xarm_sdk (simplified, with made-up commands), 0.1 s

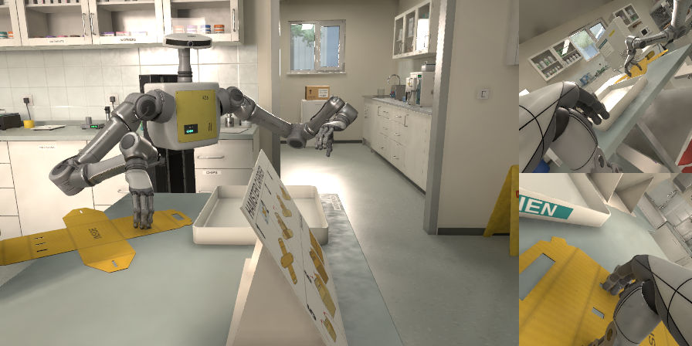R 484 -513 836, -3 -14 -99, 93 -36 3, 79, tips 11 3 134, 24 99 135, 6 99 135, -11 99 131. L 592 268 949, 6 -47 -88, -11 88 -47, 69, tips 12 -8 134, 25 -93 135, 6 -94 135, -11 -94 131. Base. Camera 1524 -1117 1236, -66 71 -22, 73 68 -2
right.set_servo_cartesian([483.9, -512.5, 835.6, 178.4, 8.3, 68.4])
right.set_gripper_position(650)
right.move_thumb(10.8, 3.4, 134.1)
right.move_index(24.4, 98.8, 135.4)
right.move_middle(6.3, 99.0, 135.1)
right.move_ring(-11.3, 99.2, 131.3)
left.set_servo_cartesian([591.8, 268.4, 948.6, -151.9, 0.1, -172.8])
left.set_gripper_position(565)
left.move_thumb(11.7, -8.4, 134.1)
left.move_index(24.6, -93.4, 135.5)
left.move_middle(6.4, -93.8, 135.2)
left.move_ring(-11.3, -94.3, 131.3)
base.move(0.0, 0.0, 0.0)

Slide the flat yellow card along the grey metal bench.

right.set_servo_cartesian([502.8, -498.1, 831.9, 178.0, 7.8, 68.8])
right.set_gripper_position(628)
right.move_thumb(10.8, 5.9, 134.1)
right.move_index(24.6, 98.3, 135.5)
right.move_ring(-11.4, 99.1, 131.3)
left.set_servo_cartesian([591.9, 268.0, 948.7, -151.9, 0.1, -172.8])
left.set_gripper_position(567)
left.move_thumb(11.5, -8.7, 134.1)
left.move_index(24.6, -93.5, 135.5)
left.move_middle(6.4, -93.2, 135.3)
left.move_ring(-11.3, -94.2, 131.2)
base.move(-12.8, -8.5, -0.4)
